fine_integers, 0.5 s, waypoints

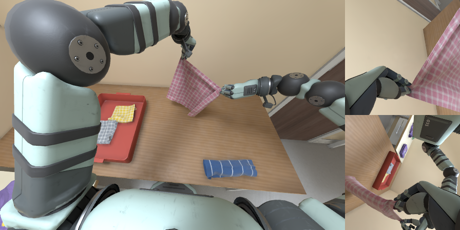R 497 -171 305, 69 51 -51, -57 82 5, 0, tips 15 35 105, 21 42 105, 4 32 102, -8 36 46. L 642 -3 362, 26 23 -94, -73 68 -4, 0, tips 13 -34 105, 22 -40 105, 6 -39 106, -8 -36 47. Base. Head 5 55. Camera 127 4 637, 57 5 -82, 9 -100 0
49705,-17114,30531,-6019,20419,4186,0,1517,3539,10473,2135,4180,10549,422,3175,10162,-826,3648,4638,64222,-267,36198,-11255,25593,1503,0,1348,-3439,10528,2243,-4021,10491,559,-3894,10586,-827,-3601,4661,0,0,0,878,9606

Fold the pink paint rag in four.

47849,-15244,30257,-4900,22961,3281,0,1482,5629,9517,1600,2897,10023,383,2835,9976,-821,3569,4706,60314,816,40206,-11295,25728,964,0,1550,-5692,9487,1672,-3034,10029,325,-2869,9882,-825,-3605,4653,2,9,-1,873,9606
